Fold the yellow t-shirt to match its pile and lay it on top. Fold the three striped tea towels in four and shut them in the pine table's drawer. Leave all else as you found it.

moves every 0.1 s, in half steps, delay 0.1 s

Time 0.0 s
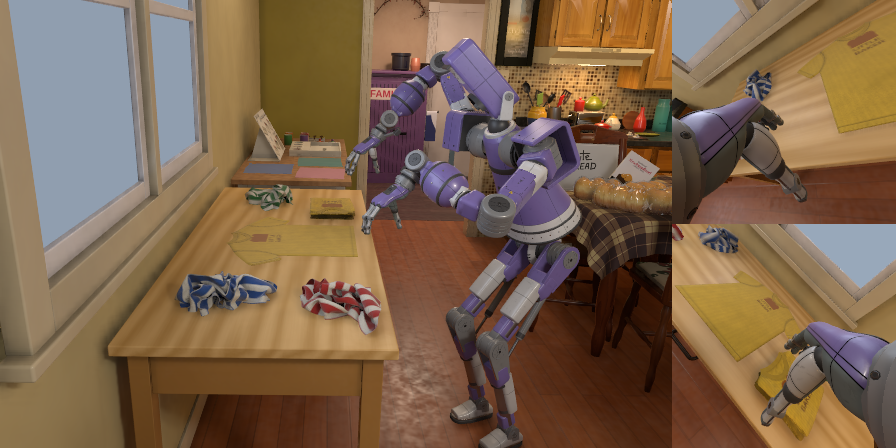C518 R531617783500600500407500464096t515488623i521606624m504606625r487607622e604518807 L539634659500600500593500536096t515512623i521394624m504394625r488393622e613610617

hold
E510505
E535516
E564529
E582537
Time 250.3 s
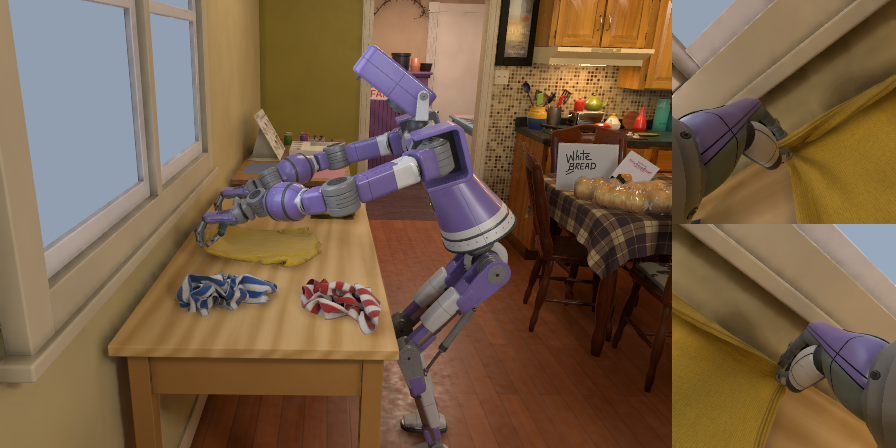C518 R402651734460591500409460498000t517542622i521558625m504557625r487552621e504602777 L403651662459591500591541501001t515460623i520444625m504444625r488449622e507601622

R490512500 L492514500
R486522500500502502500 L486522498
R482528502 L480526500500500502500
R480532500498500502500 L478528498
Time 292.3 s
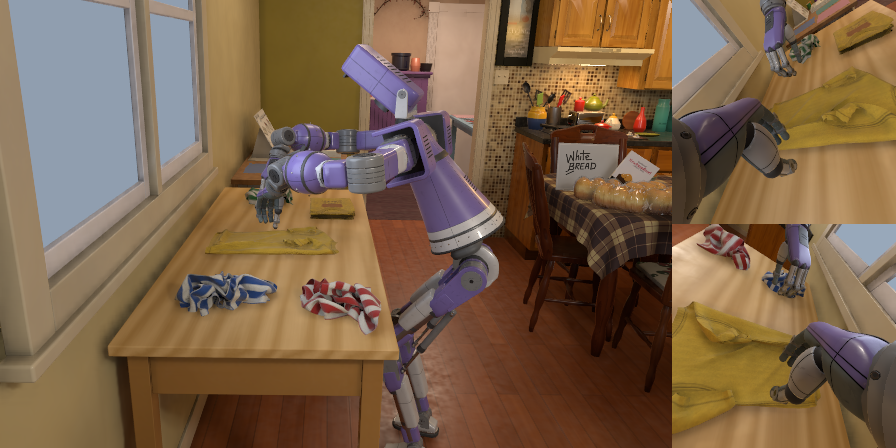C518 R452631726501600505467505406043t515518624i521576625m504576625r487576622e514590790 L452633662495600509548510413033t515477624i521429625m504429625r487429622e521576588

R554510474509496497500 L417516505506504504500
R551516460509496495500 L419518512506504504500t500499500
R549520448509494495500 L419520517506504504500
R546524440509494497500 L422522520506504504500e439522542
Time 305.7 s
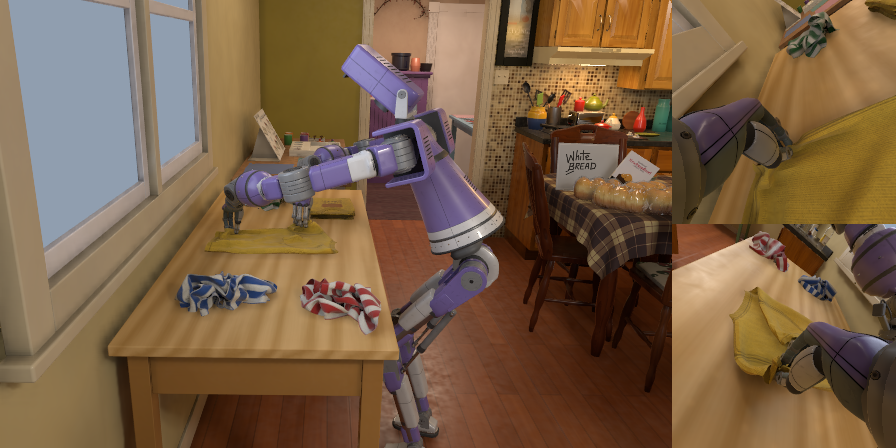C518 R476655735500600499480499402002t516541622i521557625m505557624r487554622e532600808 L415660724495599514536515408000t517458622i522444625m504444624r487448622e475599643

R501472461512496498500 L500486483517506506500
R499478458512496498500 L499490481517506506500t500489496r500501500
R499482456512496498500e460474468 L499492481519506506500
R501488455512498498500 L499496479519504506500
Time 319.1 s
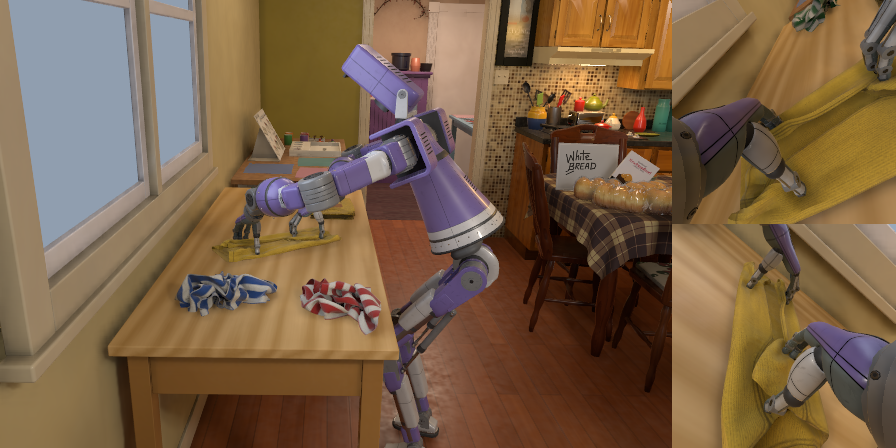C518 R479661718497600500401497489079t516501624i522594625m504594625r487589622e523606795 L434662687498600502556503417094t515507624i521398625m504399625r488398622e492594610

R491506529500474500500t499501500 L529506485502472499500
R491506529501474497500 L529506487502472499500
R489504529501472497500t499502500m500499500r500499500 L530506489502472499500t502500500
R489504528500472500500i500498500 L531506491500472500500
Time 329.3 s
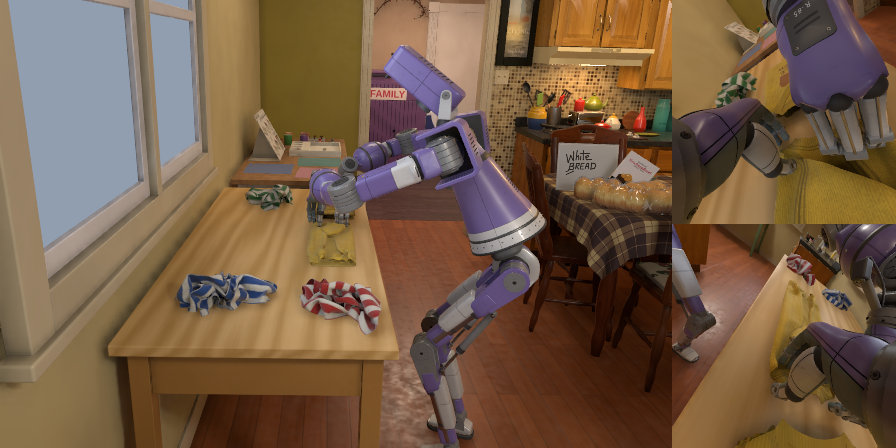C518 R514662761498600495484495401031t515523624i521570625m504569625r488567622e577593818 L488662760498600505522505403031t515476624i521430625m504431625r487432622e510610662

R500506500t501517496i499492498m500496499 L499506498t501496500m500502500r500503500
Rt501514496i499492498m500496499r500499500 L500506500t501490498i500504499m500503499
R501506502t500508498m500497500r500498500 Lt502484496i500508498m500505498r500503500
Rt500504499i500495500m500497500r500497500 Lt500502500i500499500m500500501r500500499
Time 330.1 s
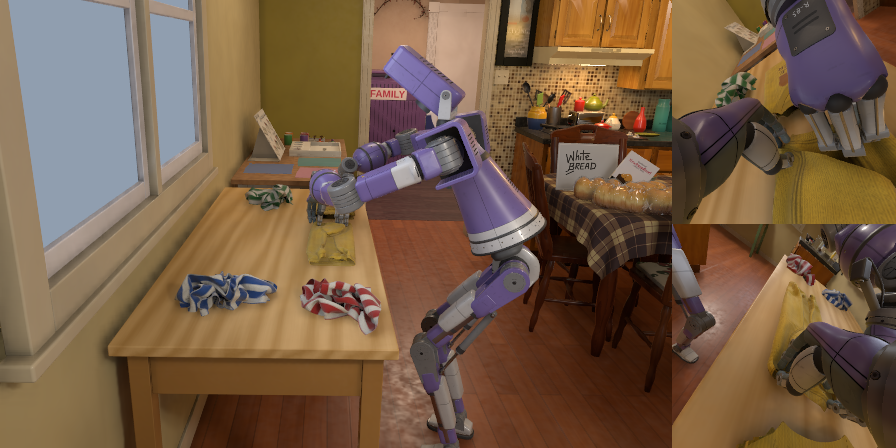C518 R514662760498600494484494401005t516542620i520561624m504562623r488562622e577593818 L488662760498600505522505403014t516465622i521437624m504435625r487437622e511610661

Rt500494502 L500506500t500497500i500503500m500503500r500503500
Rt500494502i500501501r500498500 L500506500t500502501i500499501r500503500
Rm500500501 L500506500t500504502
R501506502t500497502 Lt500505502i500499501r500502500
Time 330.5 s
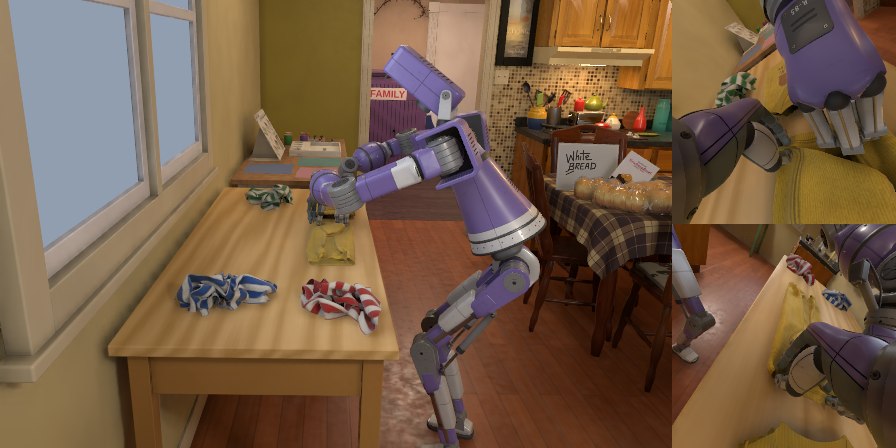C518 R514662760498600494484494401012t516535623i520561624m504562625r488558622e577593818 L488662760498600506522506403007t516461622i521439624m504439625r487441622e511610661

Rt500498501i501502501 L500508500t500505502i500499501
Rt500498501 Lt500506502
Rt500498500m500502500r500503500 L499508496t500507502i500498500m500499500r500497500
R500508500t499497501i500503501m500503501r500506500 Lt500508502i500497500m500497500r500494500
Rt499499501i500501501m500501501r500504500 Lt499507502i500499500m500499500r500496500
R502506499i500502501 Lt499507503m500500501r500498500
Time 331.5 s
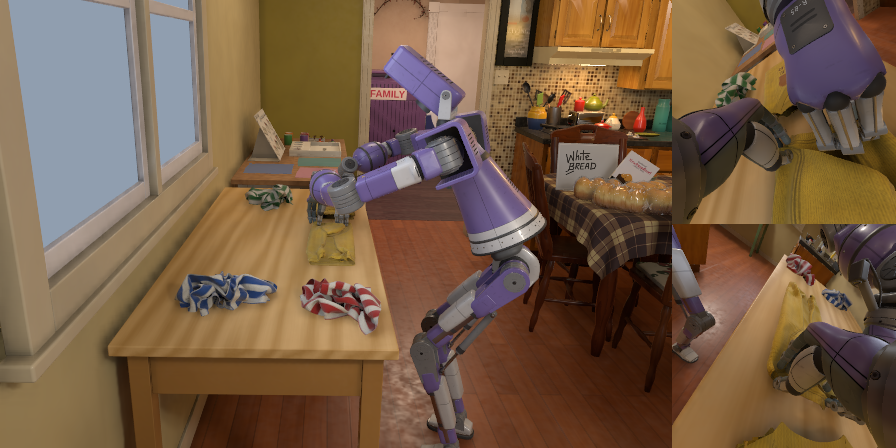C518 R514662760498600495484495401015t515531625i521561625m504562625r488563622e577593818 L488662759498600506522506403007t515461622i521439625m504438624r487441622e511610661

R501506497i500501501r500499500
Ri500501500r500495500 L499506498t501493498i499505499m500503500r500501500
Rt500507498i500498499m500498499r500494500 L501508497t501493497i499506498m500503499r500502500
Rt501514496i500495498m500496499 Lt501492497m500504499
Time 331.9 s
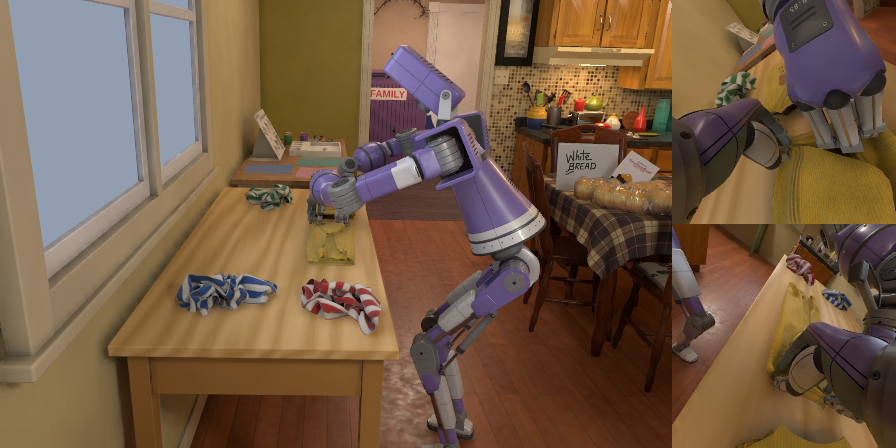C518 R514662760498600495484494401012t515533624i521559625m504560625r488559622e577593818 L488662759498600506522506403001t516457621i521442624m504440624r487442622e511610661

R500506500t502516495i500493498m500496499 Li500506498
R500506500m500497499
R500508500t501508497i500494498m500498499 Lr500501500
Ri500493498m500498499r500499500
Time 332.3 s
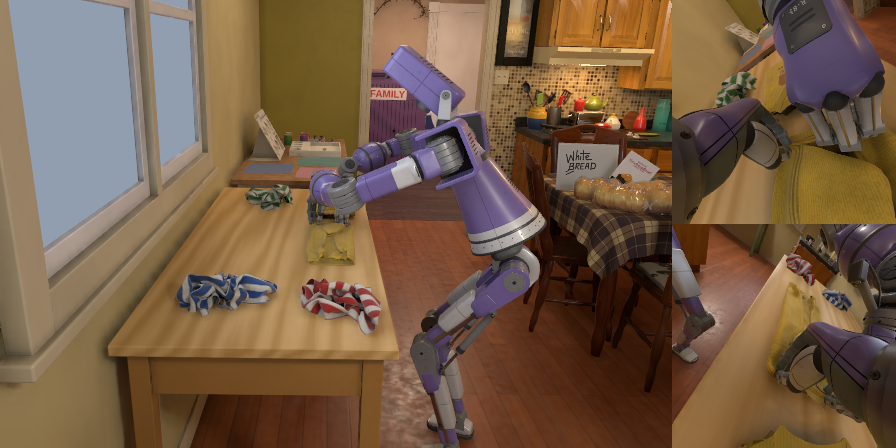C518 R513662759498600495484494401000t515543622i521557624m504557624r488555622e577593818 L488662759498600506522506403000t515457621i521442624m504441624r487444622e511610661

Rt501508497 L501508496
R502506499m500498500
Ri499493498r500499500 Li500507498
Rm500497500
Rt501509497
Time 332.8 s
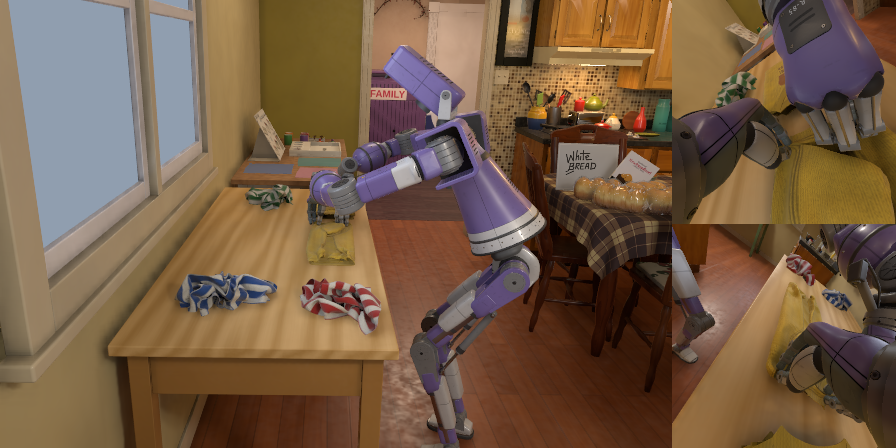C518 R513662759498600495484494401000t515543622i521556625m504555624r488553622e577593818 L488662759498600506522506403000t516456621i522442624m504441624r487445622e511610660

Ri500493498r500499500
Lt501492498m501504499
Ri500492498m500497499r500499500
Rt501510496i499492497 Lt501492497i499507498r500501500
Rr500499500 Lt501492497
R501502502t502511496 L499502498
R501490502 L499492498r500501500
R501474502t502511496 L496474501499500498500i499508497m500504498
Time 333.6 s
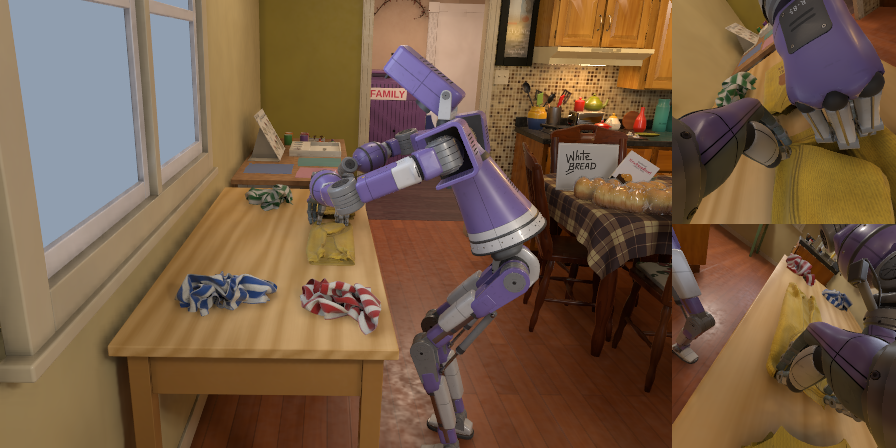C518 R514661759499600495484495401000t515543622i520556625m504555624r488552622e577592818 L488662758498600505522506403000t516456622i521442625m505442625r487446622e511610660

R501458504 L496456506499500498500
R502448506501500497500 L496446508t501491497
R501446508m500497499 L499444509m500503499
R500446511 L498446513
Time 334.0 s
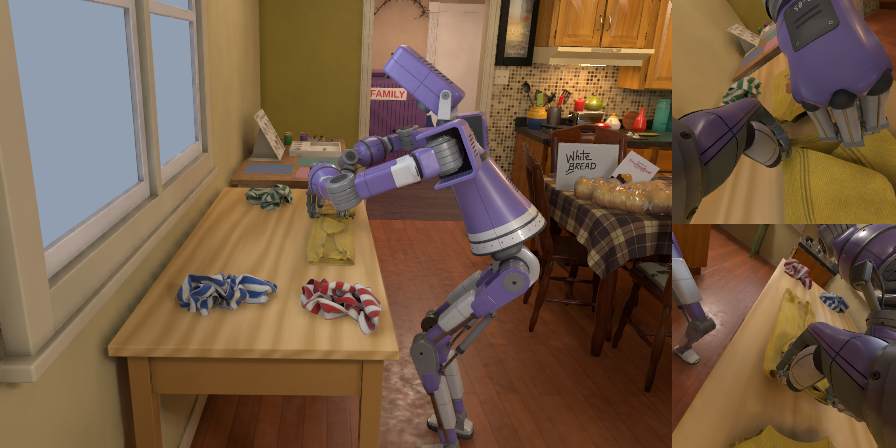C518 R514652760500600495484495401000t515543622i520556625m504555625r488552622e578588819 L487652760499600505522505403000t516455622i521442625m504443624r487446622e509606661

R499446515e510470509 L499446515i500508497
R500448519r500499500 L500448519t501491496r500501500
R499450522 L499448522
R500450523 L499450526
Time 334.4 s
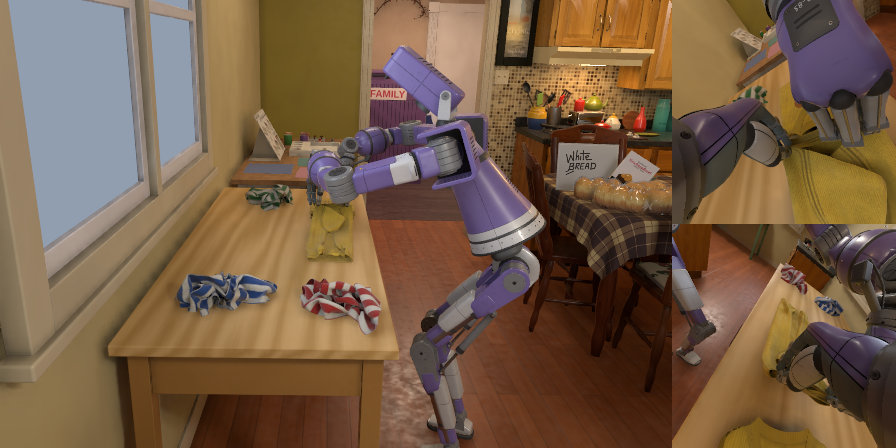C518 R514642763500600495484495401000t515543622i520556625m504555625r488552622e579584821 L487642763499600505522505403000t516455622i521442625m504443624r487447622e507602663

R499452528 L499454528e494466530
R499458526 L499458526m500503499
R499470520 L499468520
R500482513 L500484513
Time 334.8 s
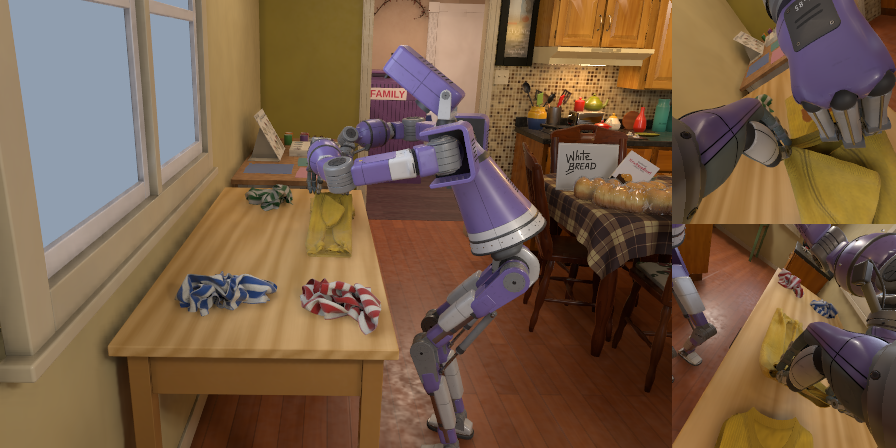C518 R514632769500600495484495401000t515543622i520556625m504555625r488551622e582580822 L487633768499600505522505403000t516455622i521442625m504444624r487447622e506595670

hold
L500500500
Lm500503499
L500500500
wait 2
B501498500
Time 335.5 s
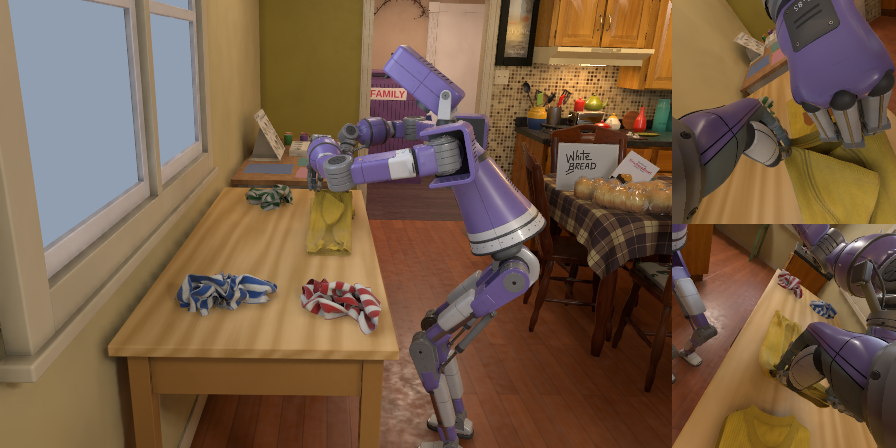C518 R514631770500600495484495401000t515543622i520556625m504555625r488551622e582579822 L487632769499600505522505403000t516455622i521442625m504444624r487447622e506595671

B502495500
B504490500
B505486500
B507481500
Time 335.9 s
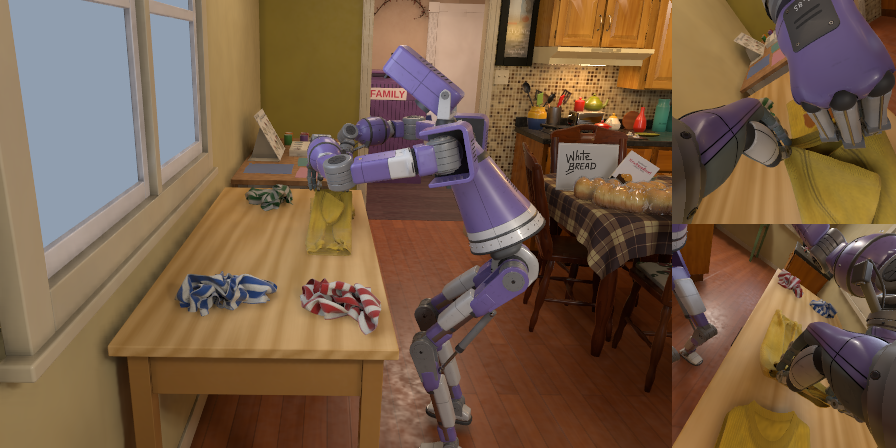C518 R514631772500600496484496401000t515543622i520556625m504555625r488551622e582579824 L487632772499600505522505403000t516455622i521442625m504444624r487447622e506595673

B509477499
B511473499
B512470499
B512468500
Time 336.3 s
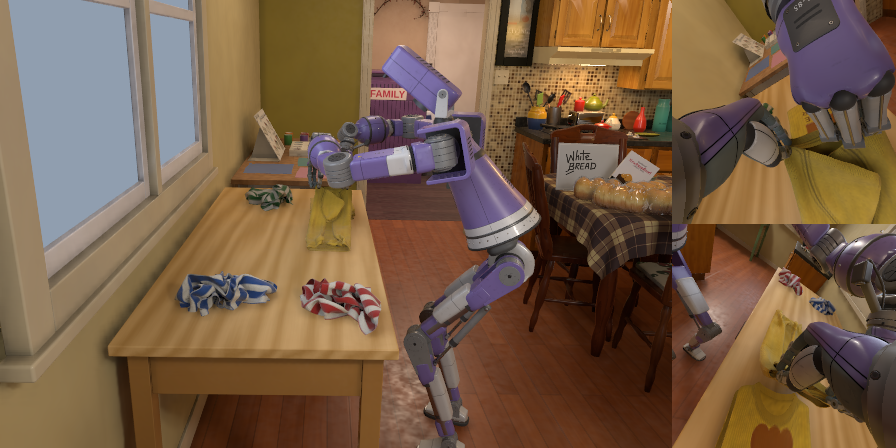C518 R513631785500600495484496401000t515543622i520556625m504555625r488551622e582579837 L487632784499600505522505403000t516455622i521442625m504444624r487447622e506595686

B513465500
B514463500
B515461499
B515461499
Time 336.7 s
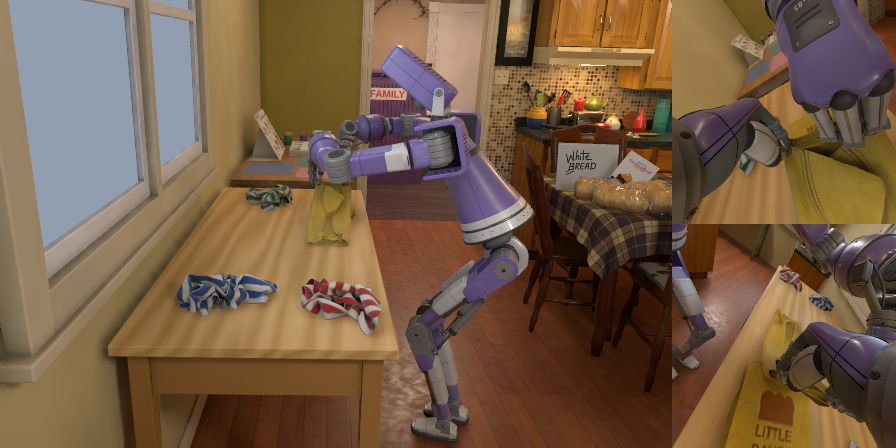C518 R513631801500600495484495401000t515543622i520556625m504555625r488551622e582579853 L487632800499600505522505403000t516455622i521442625m504444624r487447622e506595702

B516459499
B516459500
B515460499
B515461499
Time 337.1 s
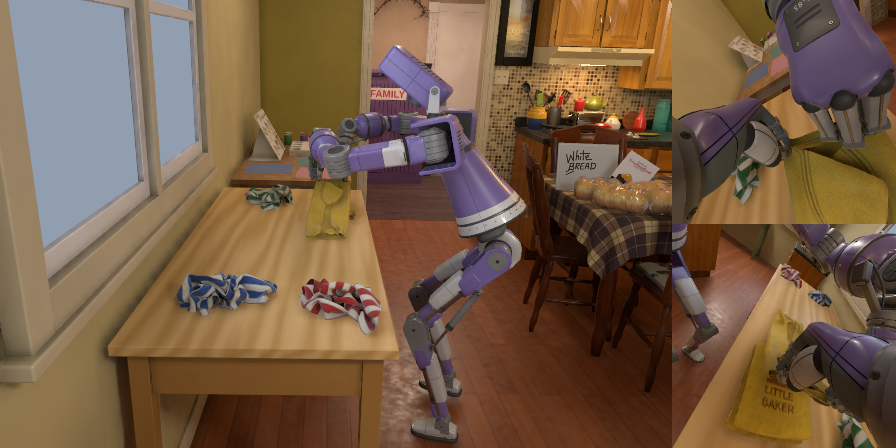C518 R513631817500600495484495401000t515543622i520556625m504555625r488551622e582579867 L486632816499600505522505403000t516455622i521442625m504444624r487447622e505595715

B514464499
B513466500
B512469500
B511471500
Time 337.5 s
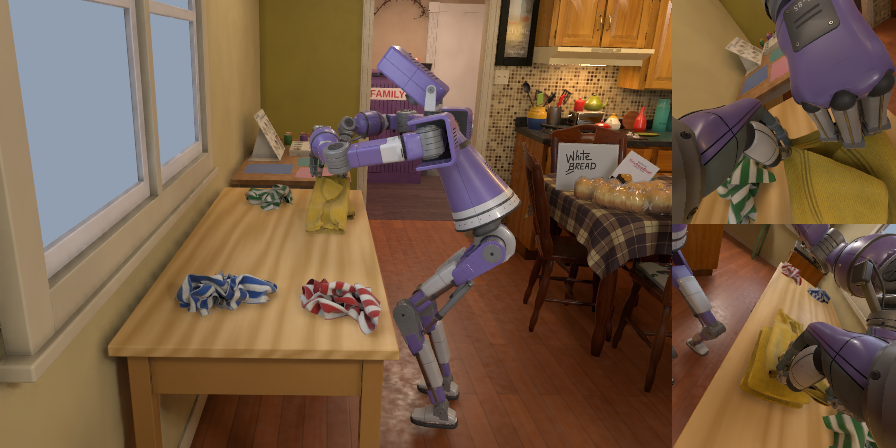C518 R513631834500600495484495401000t515543622i520556625m504555625r488551622e582579886 L486632834499600505522505402000t516455622i521442625m504444624r487447622e505595736

B510475499
B508478499
B507482500
B505487500
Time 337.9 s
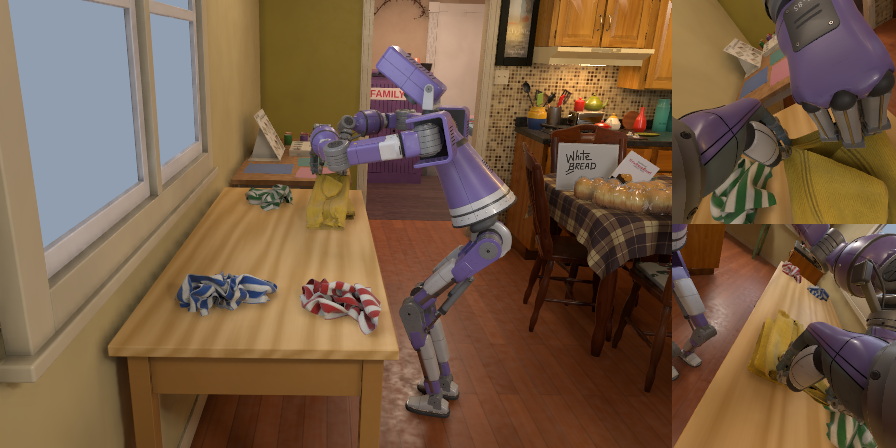C518 R513631845500600495484495401000t515543622i520556625m504555625r488551622e582579896 L486632844499600505521505402000t516455622i521442625m504444624r487447622e505595746

B503492500
B502496500
hold
hold
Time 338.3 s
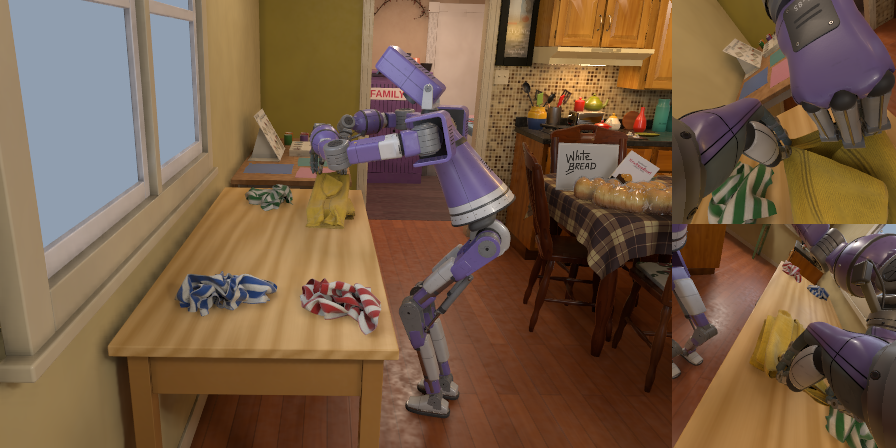C518 R513631847500600495484495401000t515543622i520556625m504555625r488551622e582579899 L486632847499600505521505402000t516455622i521442625m504444624r487447622e505595748

hold
hold
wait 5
R501500502 L501500502
R505498507 L505496507
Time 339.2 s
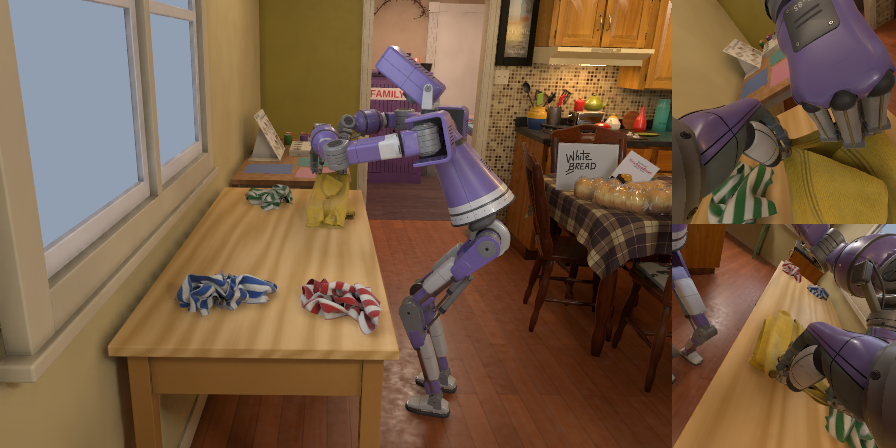C518 R513631847500600495484495401000t515543622i520556625m504555625r488551622e582579899 L486632847499600505521505402000t516455622i521442625m504444624r487447622e505595748

R509494514 L509492514
R515490522 L517488522
R517486530 L519486529
R517486534498498501500 L517484534500498500500
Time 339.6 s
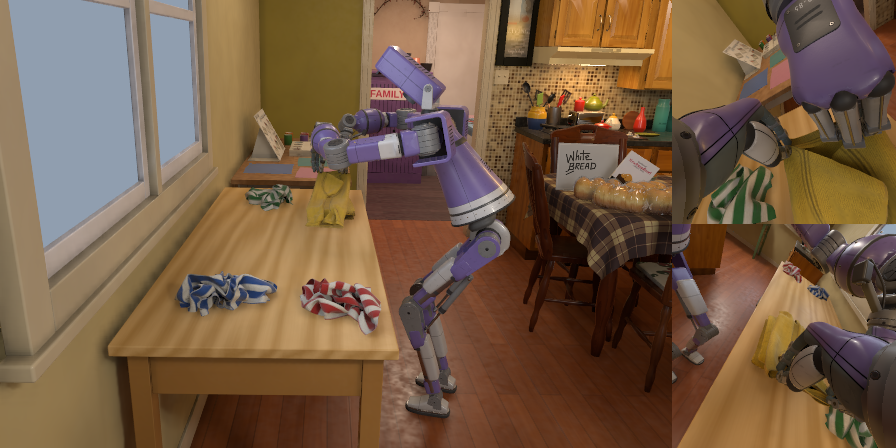C518 R515630850500600495484495401000t515543622i520556625m504555625r488551622e585579900 L489630850499600505521505402000t516455622i521442625m504444624r487447622e505594752

R511486536 L511484536
R508486538 L507484536
R504486539 L504484539
R502486540 L502486540
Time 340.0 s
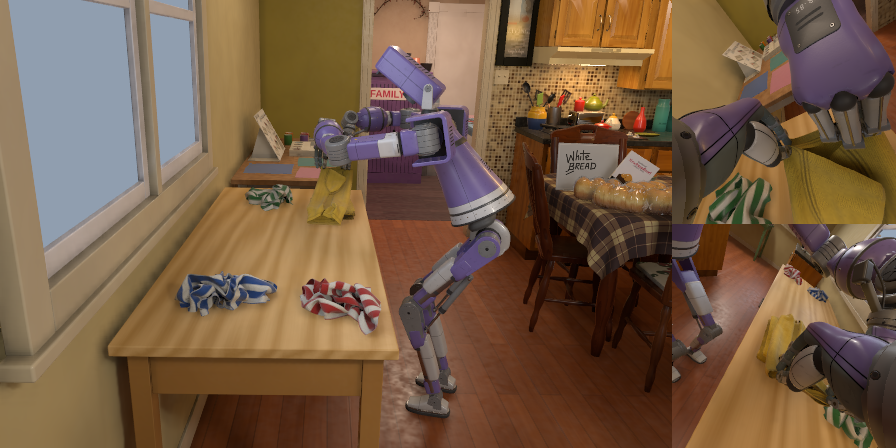C518 R517627858499600494485494401000t515543622i520556625m504555625r488551622e589579902 L491627857499600505522505403000t516455622i521442625m504444624r487447622e506592759

R500486540 L502486540
R500486540e507488502 L501488538501500502500
R501488538 L501488538
R501490532 L499490532
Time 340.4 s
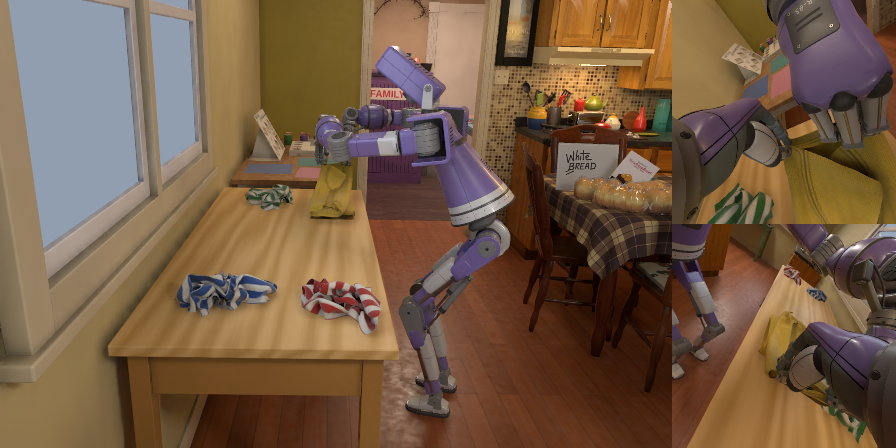C518 R518625865499600494484494401000t515543622i520556625m504555625r488551622e590578902 L491624864499600505522505403000t516455622i521442625m504444624r487447622e508590766

R500496523 L500494523
L499496513
R499498503
hold
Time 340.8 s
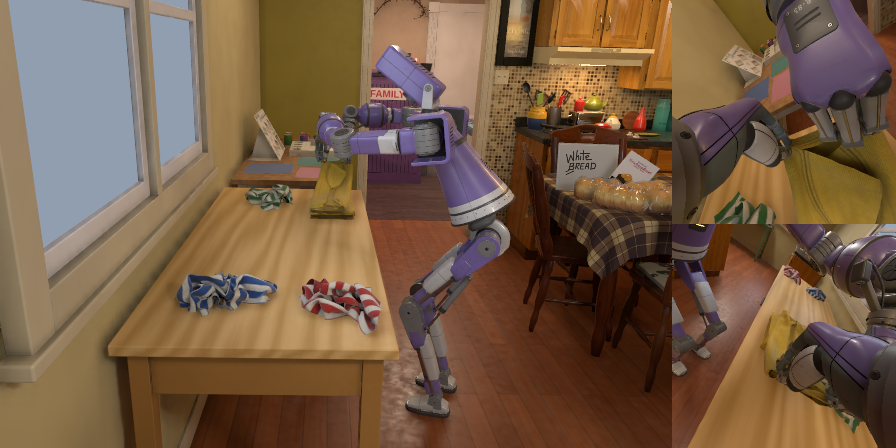C518 R518623870499600494484494401000t515543622i520556625m504555625r488551622e590577902 L491623869499600505522505403000t516455622i521442625m504444624r487447622e511588772

hold
hold
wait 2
R500498511 L499498509e502490510
R497498520 L499498520e507482519
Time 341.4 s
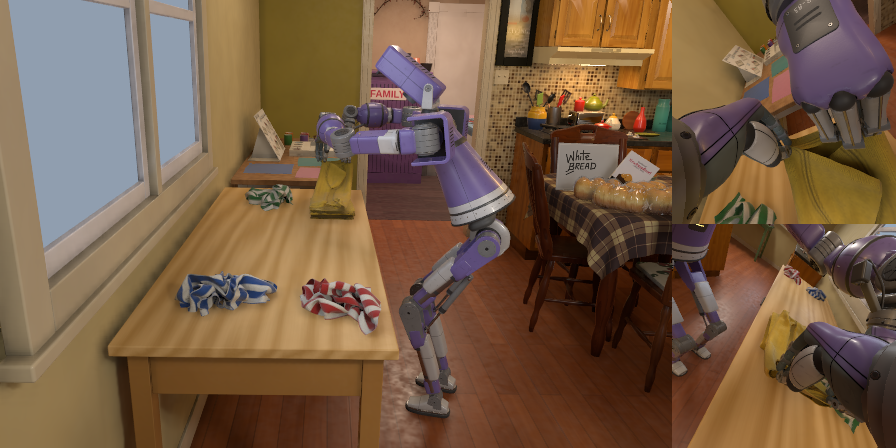C518 R518623870500600495485495401000t515543622i520556625m504555625r488551622e590577902 L491623870499600505522505403000t516455622i521442625m504444624r487447622e511587772

R497496527501502502500 L499496526e510480528
R498496524 L499496526e512482527
R500498517 L497498516
hold
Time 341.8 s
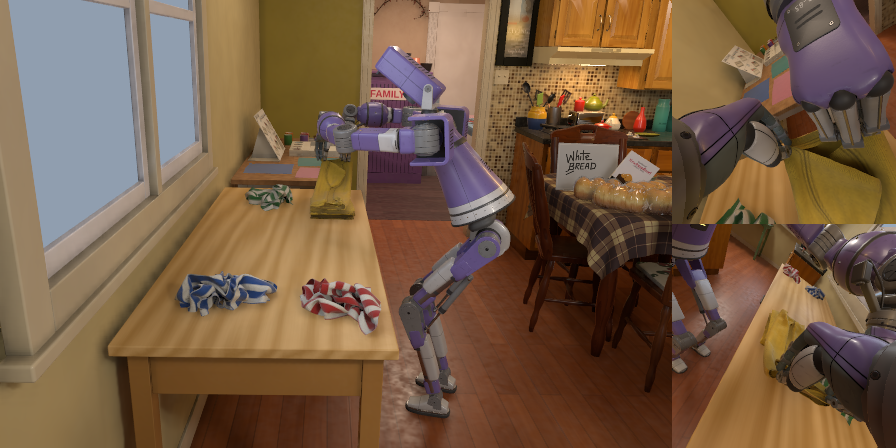C518 R517622875499600495484495401000t515543622i520556625m504555625r488551622e591577902 L490622875499600505522505403000t516455622i521442625m504444624r487447622e513584777

hold
hold
R500500500
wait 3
R498494490 L499492492
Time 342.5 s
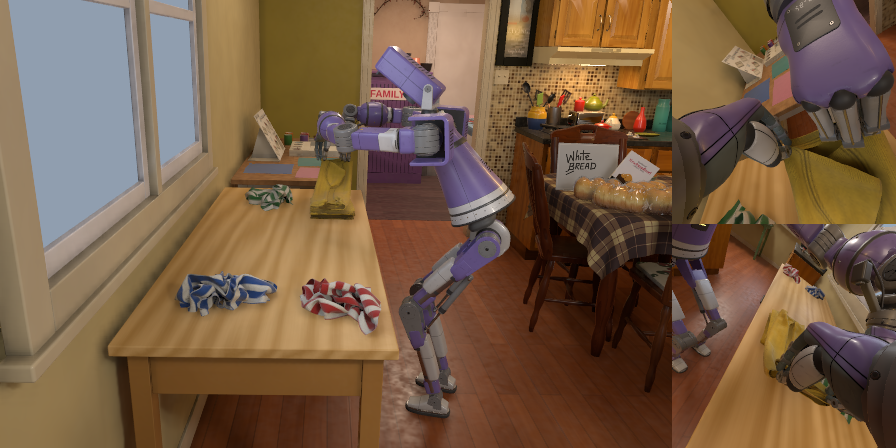C518 R517622875499600495484495401000t515543622i520556625m504555625r488551622e590577902 L490622875499600505522505403000t516455622i521442625m504444624r487447622e513584777

R495486481 L497486480e487490477
R494476466 L492478467e480484465
R492472456 L490472457e477484455
R493472452 L493472452499500498500e477488451
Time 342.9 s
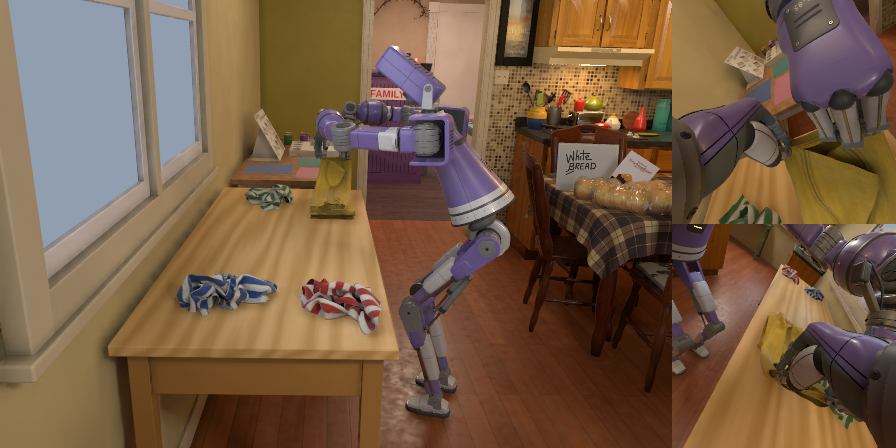C518 R516618869499600495484495401000t515543622i520556625m504555625r488551622e589576902 L489618869498600505522505403000t516455622i521442625m504444624r487447622e509582770

R492472450 L492472450
R494476449499498498500 L494476449
R493478447 L493478447
R493480447502500499500e482480492 L494480445502500499500
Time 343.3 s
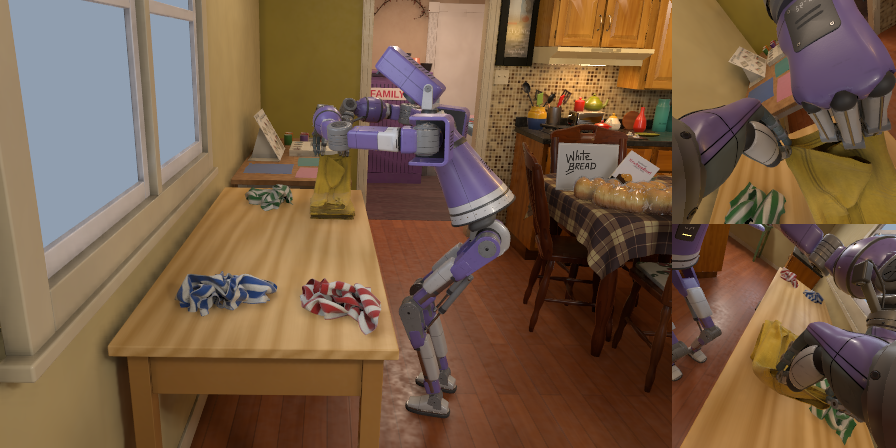C518 R515613859500600495485495401000t515543622i520556625m504555625r488551622e586574900 L488613858499600505522505403000t516455622i521442625m504444624r487447622e505580760

R494484445 L494484445
R496488444504500500500 L494486445504500500500
R496490444506500498500 L496490444504500500500
R496488442506500500500 L496490442504500500500
